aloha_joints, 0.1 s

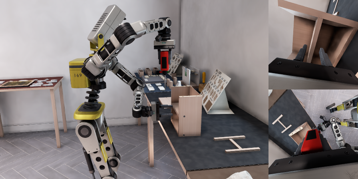R joints 135 28 -112 84 -53 96 154, 443 -139 1240, 1 0 -100, -97 23 -1, 42. L joints 50 -2 -105 79 -37 -96 18, 485 -62 925, 100 7 0, 0 0 -100, 44. Torso joints 465. Base. Camera 342 -1466 1432, -5 97 -25, 100 5 -3
[0.871, -0.028, -1.834, 1.382, -0.644, -1.682, 0.308, 0.40, 2.351, 0.495, -1.947, 1.471, -0.920, 1.679, 2.684, 0.38, 0.465, 0.000, 0.000, 0.000]

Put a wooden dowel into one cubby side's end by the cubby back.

[0.871, 0.003, -1.825, 1.436, -0.630, -1.699, 0.288, 0.40, 2.353, 0.494, -1.946, 1.469, -0.919, 1.681, 2.685, 0.29, 0.465, 0.000, 0.000, 0.000]
